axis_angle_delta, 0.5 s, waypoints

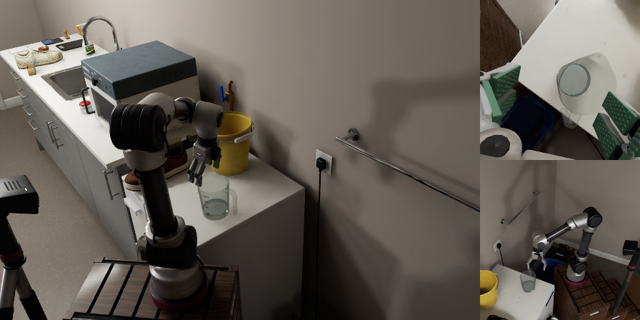R 583 -113 234, 14 19 -97, 92 -38 6, 100. Camera -628 -450 1089, 83 14 -54, 13 -99 -5

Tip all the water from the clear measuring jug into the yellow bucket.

position: 1.1 0.9 -1.5; rotation: 0.02 -0.23 -0.97 3.7
